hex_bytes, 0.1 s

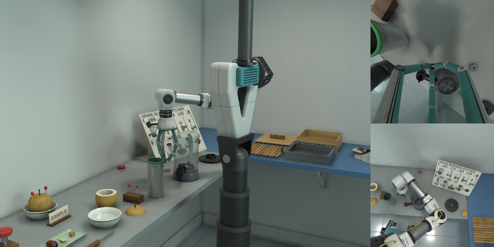R -93 587 1945, -1 100 0, 24 0 97, 10, tips 0 -11 200, 10 6 200, -11 5 200. Base. Camera 716, 0 21 98, 100 0 0

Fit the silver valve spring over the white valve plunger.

7207D97F2800800800FFF800800800800800800800800800800800800
